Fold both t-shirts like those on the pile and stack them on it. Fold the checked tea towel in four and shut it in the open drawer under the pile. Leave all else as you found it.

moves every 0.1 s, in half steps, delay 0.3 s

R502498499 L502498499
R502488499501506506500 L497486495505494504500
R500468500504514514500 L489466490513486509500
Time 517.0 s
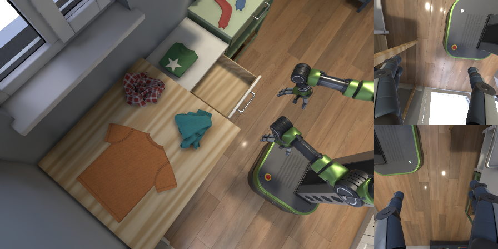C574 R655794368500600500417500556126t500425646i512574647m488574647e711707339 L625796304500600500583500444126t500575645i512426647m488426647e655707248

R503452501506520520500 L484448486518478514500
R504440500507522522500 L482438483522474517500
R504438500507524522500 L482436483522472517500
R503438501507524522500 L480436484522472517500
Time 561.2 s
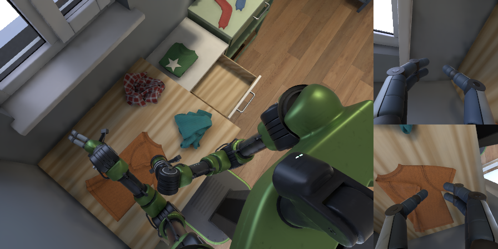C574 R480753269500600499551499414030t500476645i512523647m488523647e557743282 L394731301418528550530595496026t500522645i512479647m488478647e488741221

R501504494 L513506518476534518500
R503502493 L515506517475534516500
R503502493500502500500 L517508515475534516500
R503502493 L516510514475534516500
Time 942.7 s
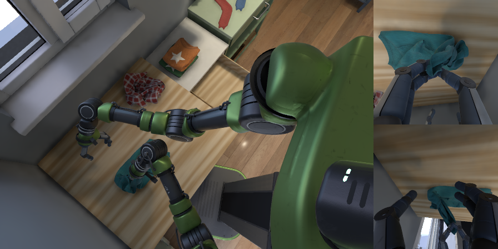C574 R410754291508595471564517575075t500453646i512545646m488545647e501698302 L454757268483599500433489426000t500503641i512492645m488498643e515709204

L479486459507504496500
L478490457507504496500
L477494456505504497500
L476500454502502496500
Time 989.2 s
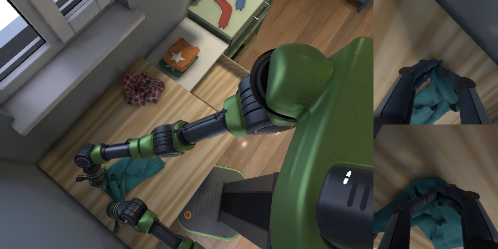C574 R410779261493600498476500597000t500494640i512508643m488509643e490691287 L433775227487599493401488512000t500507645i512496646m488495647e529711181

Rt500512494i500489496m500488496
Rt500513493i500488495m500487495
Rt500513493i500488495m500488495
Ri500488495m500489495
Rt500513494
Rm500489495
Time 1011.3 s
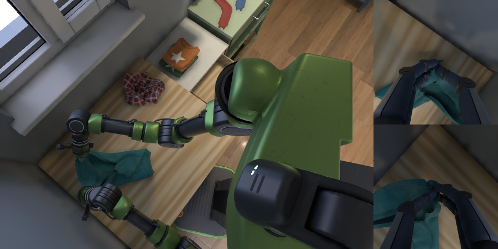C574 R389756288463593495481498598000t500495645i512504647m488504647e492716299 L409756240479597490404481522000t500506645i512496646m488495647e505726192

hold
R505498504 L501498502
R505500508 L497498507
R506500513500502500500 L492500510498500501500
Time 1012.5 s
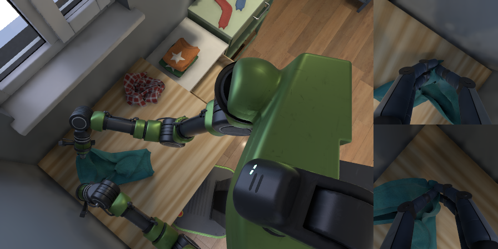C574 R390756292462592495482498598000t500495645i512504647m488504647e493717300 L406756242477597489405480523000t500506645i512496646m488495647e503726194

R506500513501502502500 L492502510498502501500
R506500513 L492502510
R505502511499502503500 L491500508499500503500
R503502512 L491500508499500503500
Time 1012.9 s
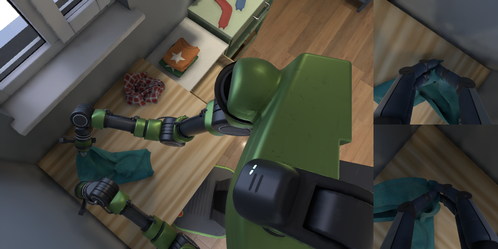C574 R390757295461592495483498599000t500495645i512504647m488504647e494717301 L404756244476596488405479523000t500506645i512496646m488495647e501726195

R503502512499504503500 L491500508498500504500
R504502514 L492502510
R503502512 L492502510499502503500
R503502512 L493502507499502503500
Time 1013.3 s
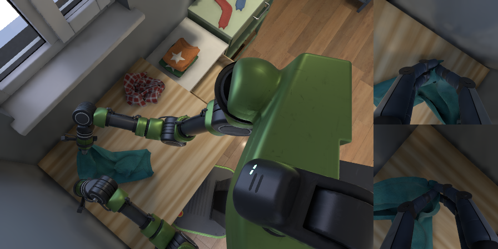C574 R391757297460592495484498599000t500495645i512504647m488504647e495718302 L402757246475596488405478524000t500506645i512496646m488495647e500726196

R503502512501502502500 L493502507
R503502512 L491502508
R503502512499504503500 L491502508499502503500
R502502511 L491502508
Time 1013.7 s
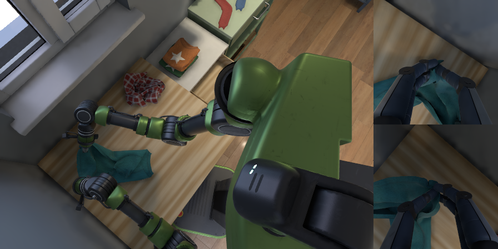C574 R391758299460591496486498599000t500495645i512504647m488504647e495718302 L401757247474596487406477525000t500506645i512496646m488495647e498725197

R502502511 L493502507
R502502511 L491502508498500501500
R502502511501502502500 L491502508498500504500
R501504509 L491504508
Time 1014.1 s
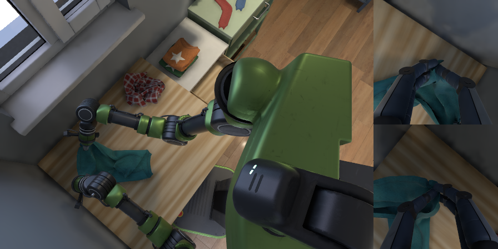C574 R391759302459591496488498599000t500495645i512504647m488504647e496718303 L399758249472595487406476526000t500506645i512496646m488495647e497725198

R501504509499504503500 L493504507499502503500
R501504509 L492502505499502503500
R501504509 L492504505
R499504510500502500500 L490504506497500502500
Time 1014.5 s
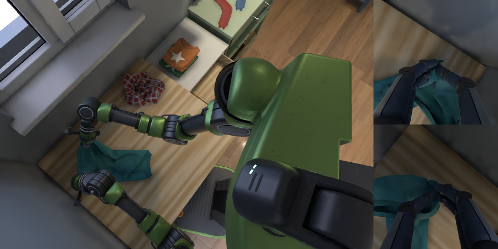C574 R391759303458591497488498599000t500495645i512504647m488504647e497718303 L397759251471595486407475526000t500506645i512496646m488495647e496725200

R498504508501502502500 L491504508
R498504508499502503500 L491504508499502503500
R500504507499502503500 L492504505499502503500
R500504507499504503500 L492504505499502503500
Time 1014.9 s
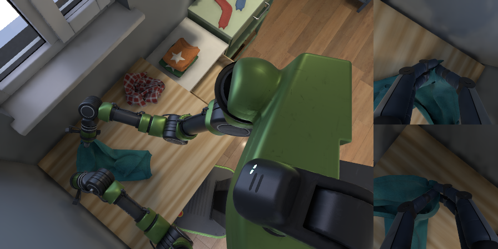C574 R391760305457590497490498599000t500495645i512504647m488504647e497718304 L395760252470594485407475527000t500506645i512496646m488495647e495724201

R497504507 L492504505498500504500
R497506507 L493506507
R496504505501502502500 L493506507499502503500
R496506505 L492506505499502503500
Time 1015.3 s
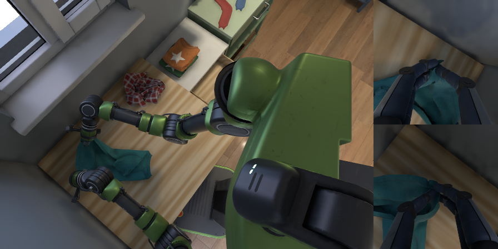C574 R391761307456590497491499600000t500495645i512504647m488504647e497719304 L393760253469594485408474528000t500506645i512496646m488495647e493724202

R495506503499504503500 L492506505
R495506503 L492504505498502504500
R495504503499504503500 L493504507
R493506504 L492506505
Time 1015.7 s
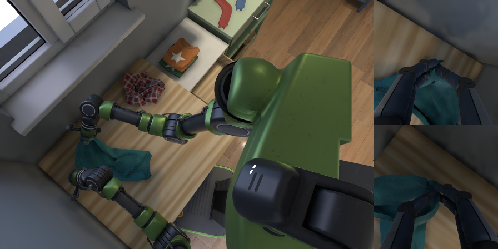C574 R390763308455589498493498600000t500495645i512504647m488504647e497718305 L391762255467593484408472529000t500506645i512496646m488495647e492723203

R492506503499504503500 L492506505497500502500
R492508503 L492506505
R494508501 L492508505497502502500
R492508503501504502500 L492508503
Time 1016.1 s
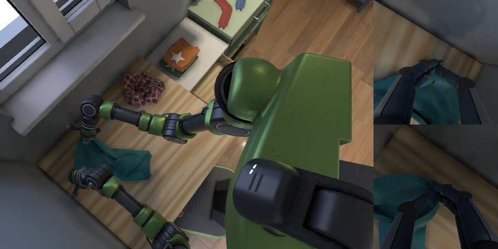C574 R388764309454589499495499600000t500495645i512504647m488504647e497718305 L390763256465592483409471530000t500506645i512496646m488495647e491723204

R492508503 L492508503497502502500
R493510500499504503500 L493508500
R493508500 L492508503497500502500
R493510500 L493510500497500502500
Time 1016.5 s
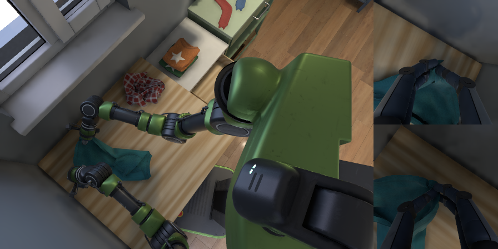C574 R387766310453588499497499600000t500495645i512504647m488504647e496718305 L388764257464592482409471531000t500506645i512496646m488495647e490722205

R493508500500502500500 L493510500497502502500
R493508500500504500500 L494510499
R493508500499504503500 L493510500498502501500
R493508500 L493508500497500502500
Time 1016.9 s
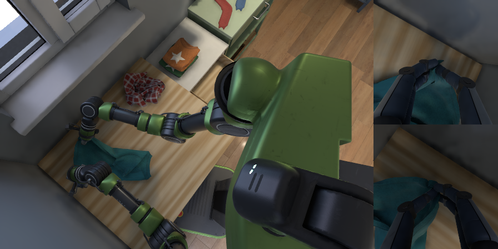C574 R385768310452588500498499600000t500495645i512504647m488504647e495717305 L386766257463591480410471532000t500506645i512496646m488495647e489722207

R496508500499502503500 L493510500
R494508501 L494510499
R496510500 L494510499498502501500
R493508500500502500500 L493510497497502502500
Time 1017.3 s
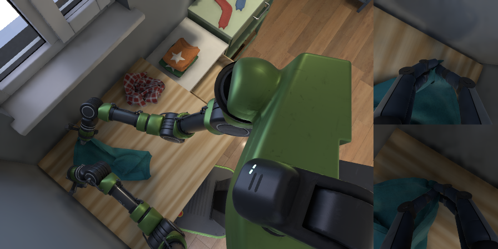C574 R383770310452588500500500600000t500495645i512504647m488504647e494717305 L385768257463590479410471533000t500506645i512496646m488495647e488721207

R494508499501504502500 L493510497
R494508499 L494510499
R496510498499502503500 L494510499498500501500
R494510499498502501500 L494510499497500502500
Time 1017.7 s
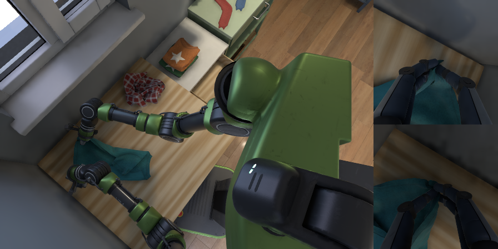C574 R382771310451587501501500600000t500495645i512504647m488504647e493716306 L383770257462590477411470534000t500506645i512496646m488495647e487721208

R496510500 L494510499
R496508500 L496512500498502501500
R496508500 L494510499
R494508499501502502500 L494510499498502501500
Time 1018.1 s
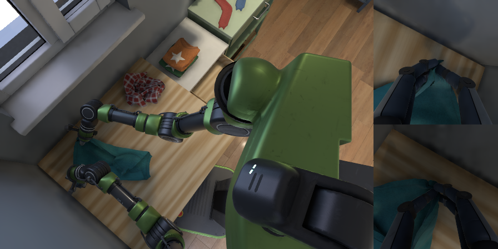C574 R381773310450587501503500600000t500495645i512504647m488504647e492716306 L382772257461589476411470535000t500506645i512496646m488495647e486721209

R494510499 L494510499
R497510499 L496512500
R497510499 L496512500
R497510499 L494512499
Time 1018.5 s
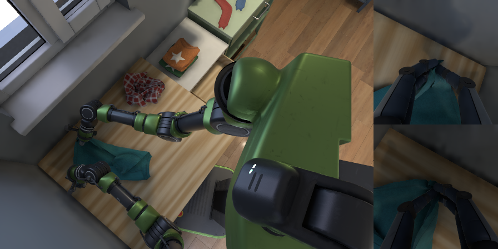C574 R380775311451587502503500600000t500495645i512504647m488504647e491715306 L381774257460588475411470536000t500506645i512496646m488495647e485720209

R496510500 L496512498
R497512499 L496512498
R497510499 L497510499
R497510499 L496510500
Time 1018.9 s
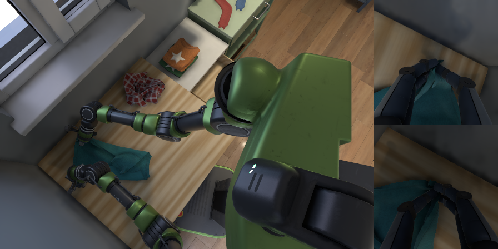C574 R379777311450587502504500600000t500495645i512504647m488504647e490715306 L380777257460588475412470536000t500506645i512496646m488495647e484719210

R497510499 L496510500
R497510499 L496512498
R497510499 L496512498
R497508499 L497512499
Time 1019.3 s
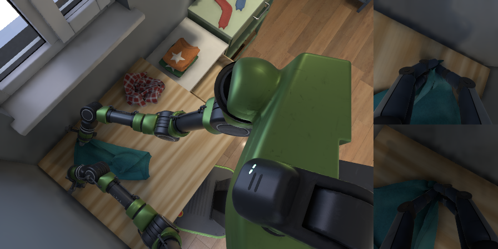C574 R378780311450587502504500600000t500495645i512504647m488504647e489714306 L379779257460588475412470536000t500506645i512496646m488495647e483719211

R499508498 L499510498
L500504500
R502500499
L502498499
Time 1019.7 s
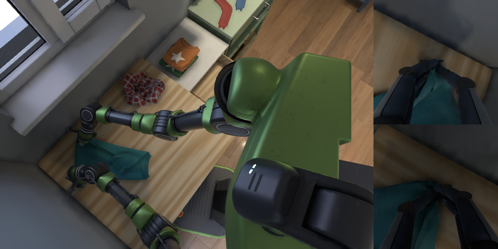C574 R377782311450587502504500600000t500495645i512504647m488504647e487713307 L378781257460588475412470536000t500506645i512496646m488495647e481718212

hold
hold
hold
hold
R501498497 L501498497
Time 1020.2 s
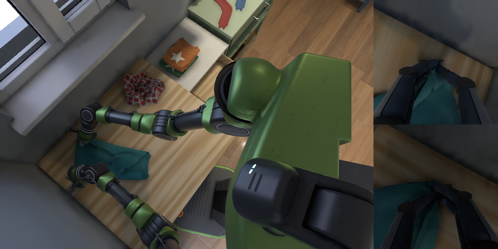C574 R377782311450587502504500600000t500495645i512504647m488504647e487713307 L377782257460588475412470536000t500506645i512496646m488495647e481718212

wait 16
R501492497494504499500 L500492500504500500500
R501486494488510496500 L499486503506500499500
R500482493484516493500 L499480506511500498500
R501482490482520495500 L500480507512500497500
R500482488481522493500 L501482509514502496500
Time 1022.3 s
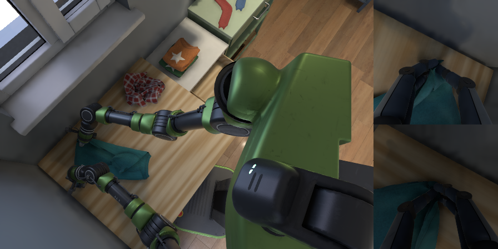C574 R377782311450587502505501600000t500495645i512504647m488504647e487713307 L377782257460588476412470536000t500506645i512496646m488495647e481718212

R500482486480522494500 L499482510513502494500
R499482484479522492500 L498484515513502494500
R499484479479522492500 L496484519513500494500
R497484476479524489500 L496486524515500493500
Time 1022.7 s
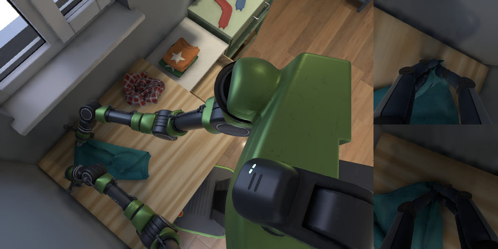C574 R376780309454589498516510598000t500495645i512504647m488504647e487713307 L377779259462591482411469534000t500506645i512496646m488495647e481719210

R498486471479524489500 L497488525514502492500
R497488469479526489500 L495490527514502492500
R500492469479526489500 L495492527514502492500
R499496472478526488500 L497496525514500492500
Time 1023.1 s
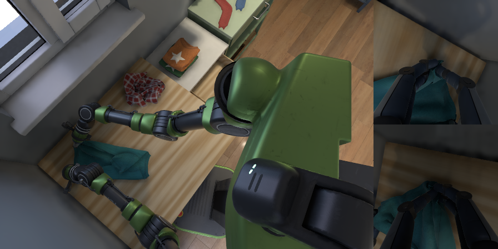C574 R376777306458590492530522593000t500495645i512504647m488504647e488713306 L376777262465593489410470532000t500506645i512496646m488495647e480718211

R497500473478526488500 L496500524515500490500
R497504473478526488500 L496504524515500490500
R498508475480526487500 L497508521515502490500
R498510478481524488500 L497510518514502492500
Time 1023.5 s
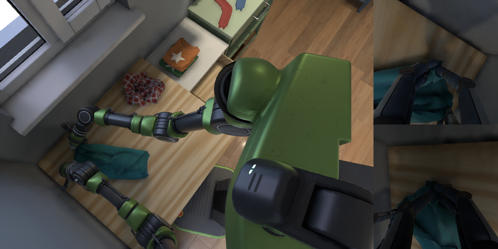C574 R376776301462592487545530584000t500495645i512505647m488504647e488714305 L376776267470595497409472531000t500506645i512496646m488495647e478717212

R499510479483524487500 L498510515511502491500
R500512481484522489500 L498512515511500491500
R501514483486518490500 L500516514509500492500
R500516486487516491500 L500516512507500493500
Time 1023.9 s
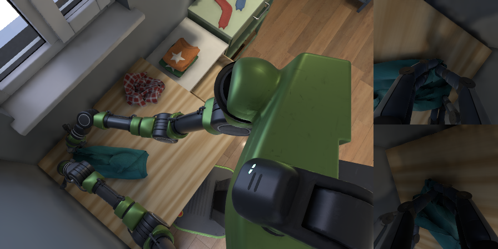C574 R375777297467592481560536571000t500495645i512505647m488504647e487713304 L375777272476597506408475529000t500506645i512496646m488495646e475715213

R500516488490514492500 L501516509506500494500
R502510492 L500510504505500497500
hold
hold
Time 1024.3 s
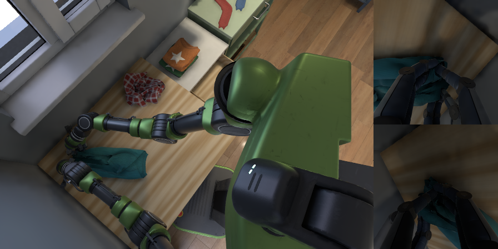C574 R375780294471593476570538560000t500495645i512505647m488504647e486713303 L374780275481598511406479528000t500506645i512496646m488495646e472713215

R502498499
hold
Rm500480488 Lt500476486i500519490
R496496498t500517490i500487492m500488492 L498498501t500484491i500511493m500512493
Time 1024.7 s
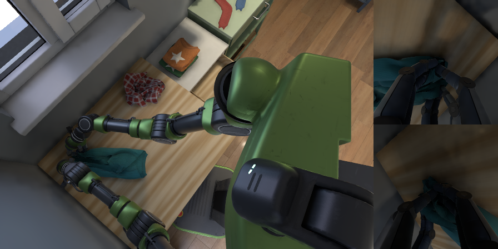C574 R375781293472592474573538556000t500495645i512505647m488504647e486713303 L374781275482598513406479527000t500506645i512496646m488495646e471713215

R492494495t500499497i500502497m500503497 L495496503t500500498i500497498m500498498
R491490494t500486500i500513499m500514499 L490492504t500512501i500486500m500487500
R491488494t500483501i500514500m500515500 L490486504t500515502i500485501m500486501
R492486495t500483502i500514501m500515501 L489484502t500515502i500486501m500486501
R491484496t500493501i500507501m500507501 L492484503t500507501i500494501m500494501
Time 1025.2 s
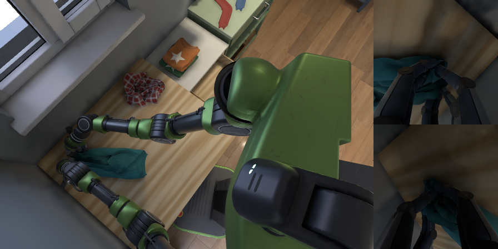C574 R373781292472592474573538556000t500495644i512506646m488506646e485712303 L374781276482598513406479527000t500507644i512494645m488493646e470712215

Ri500502501m500502501 L496488500t500502500
Rt500502500i500499500 L497492499t500499500m500501500
R502496499i500499500 Li500501500
Rt500501500m500499500
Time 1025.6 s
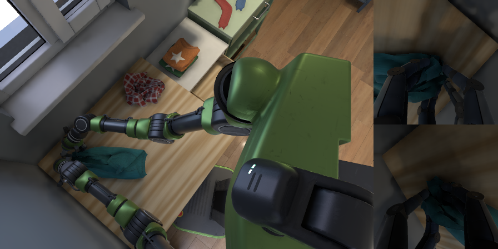C574 R372779292472592474574538556025t500478645i512520646m488520646e483711303 L372779276482598513406479527024t500521646i512480646m488480647e469711216

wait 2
R503482501t500495500i500504500m500504500 L502484496t500504500i500496500m500496500
R504464502t500488500i500511500m500511500 L504468495t500511500i500489500m500489500
R506454506499502498500t500489500 L505458492t500511500i500489500
R510454505500506496500 L509456492502498499500
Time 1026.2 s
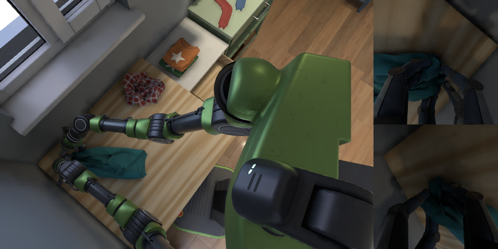C574 R371779292472592474573538556022t500480645i512519647m488519647e483711303 L371778276482598513406479527022t500520646i512481647m488480647e468711216

R511458507500510493500 L511460491503494498500
R514462508501516490500 L511462491505490497500
R515464509500520488500 L515464490506486494500
R519466507500522488500 L519466488506484494500
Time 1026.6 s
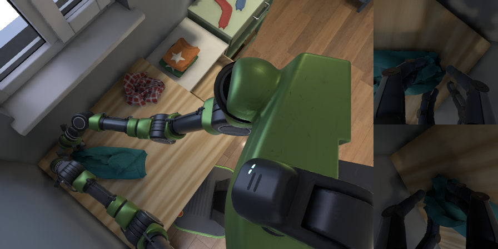C574 R372773292472593474574538556041t500470645i512528647m488528647e485712303 L372774276482598513406479527041t500530646i512472647m488472647e470712215

R521468508501522487500 L523468488507484493500
R526470507501522487500 L525470487508484495500
R529476508501520487500 L528474487508484495500
R531480509501520487500 L529480486507484496500
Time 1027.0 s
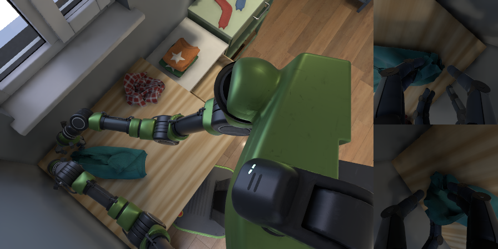C574 R375766294476594477582532547045t500468645i512530647m488530647e488714302 L374766274484598515404481520045t500532646i512470647m488470647e472714214

R530484510500520488500 L530482488507486496500
R531488509500518488500 L532486487504486495500
R529492508501516490500 L531490490504488495500
R526494507501514490500 L530494491504490495500
